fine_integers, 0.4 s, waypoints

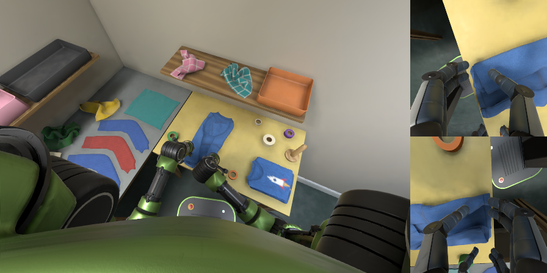R 322 10 67, 2 2 -100, -94 34 -2, 33, tips 0 -26 146, 12 24 147, -12 25 147. L 374 158 61, 3 14 -99, 79 -61 -7, 34, tips 0 26 146, 12 -25 147, -12 -25 147. Base. Camera 94 9 876, 45 6 -89, 13 -99 0
32194,1029,6670,-17844,25524,-3,3323,0,-2582,14574,1152,2446,14695,-1152,2457,14685,37416,15763,6091,-27160,-13231,-1357,3368,0,2574,14552,1152,-2523,14657,-1152,-2485,14658,0,0,0

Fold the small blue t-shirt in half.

32560,2020,6041,-18108,25656,23,3292,0,-2573,14569,1151,2458,14689,-1152,2417,14677,37422,14096,5966,-27084,-15921,-27,3389,0,2610,14557,1151,-2590,14664,-1151,-2492,14663,-6,-24,3
